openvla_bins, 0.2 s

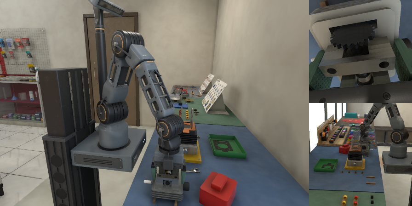R 49 258 598, -1 97 25, 99 5 -15, 88. Base. Camera 456, 1 -97 -25

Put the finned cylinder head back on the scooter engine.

128 128 128 128 129 128 211 128 128 128
